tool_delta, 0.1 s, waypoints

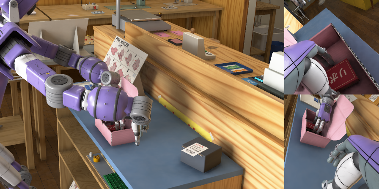R 5 742 1405, 1 99 14, 6 -14 99, 40, tips 15 20 124, 24 74 125, 7 75 125, -10 40 66. L -97 846 1701, 0 100 0, -41 0 91, 69, tips 15 -5 124, 24 -86 125, 6 -91 125, -10 -40 62. Base. Camera 1670, 1 37 93, 100 -3 0

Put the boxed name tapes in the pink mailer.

R500500499500499500499t500500500i500499500r500501500 L500502464500500501497t500499500i500500500m500504500r500500503 B500499500
